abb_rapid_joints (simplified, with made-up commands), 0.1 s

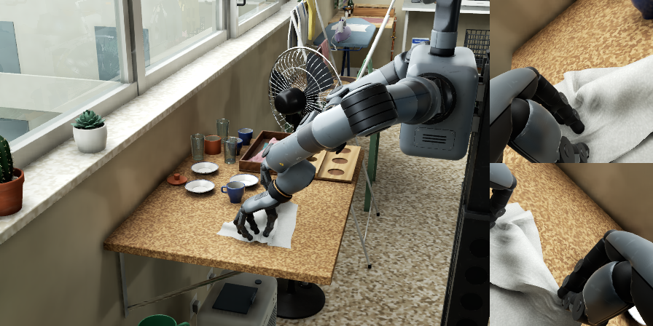R joints 55 20 -79 109 20 -87 87, 457 133 63, 0 2 -100, 98 19 0, 0, tips 15 41 121, 23 47 124, 6 50 125, -13 48 121. L joints 74 93 -104 122 -143 37 -98, 463 288 16, 1 -3 -100, -100 -7 -1, 22, tips 17 -24 123, 24 -50 123, 6 -76 124, -14 -60 121. Torso joints 736. Base. Camera 91 1618 794, 27 -88 -39, -96 -29 0
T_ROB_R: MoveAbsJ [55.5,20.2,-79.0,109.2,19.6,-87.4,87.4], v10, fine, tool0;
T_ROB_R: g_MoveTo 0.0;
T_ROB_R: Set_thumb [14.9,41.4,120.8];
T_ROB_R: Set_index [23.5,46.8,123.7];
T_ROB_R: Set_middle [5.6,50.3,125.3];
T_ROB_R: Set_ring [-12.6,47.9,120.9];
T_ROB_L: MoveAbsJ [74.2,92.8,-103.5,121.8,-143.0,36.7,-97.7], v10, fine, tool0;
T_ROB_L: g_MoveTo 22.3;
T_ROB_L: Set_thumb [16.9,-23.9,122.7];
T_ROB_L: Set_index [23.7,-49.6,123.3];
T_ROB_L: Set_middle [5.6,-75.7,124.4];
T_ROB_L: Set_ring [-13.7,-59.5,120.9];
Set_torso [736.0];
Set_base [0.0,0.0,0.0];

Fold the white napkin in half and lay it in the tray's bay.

T_ROB_R: MoveAbsJ [55.5,20.2,-79.0,109.2,19.6,-87.5,87.4], v10, fine, tool0;
T_ROB_R: Set_thumb [20.9,65.4,108.8];
T_ROB_R: Set_index [22.5,29.2,114.6];
T_ROB_R: Set_middle [5.6,38.6,119.0];
T_ROB_R: Set_ring [-13.1,47.8,120.9];
T_ROB_L: MoveAbsJ [73.8,92.7,-103.6,121.7,-143.6,36.7,-97.1], v30, fine, tool0;
T_ROB_L: g_MoveTo 2.5;
T_ROB_L: Set_thumb [17.4,-29.8,122.3];
T_ROB_L: Set_index [23.7,-46.6,122.7];
T_ROB_L: Set_middle [5.6,-70.6,123.8];
T_ROB_L: Set_ring [-13.7,-56.5,120.9];
Set_base [0.1,0.0,0.0];
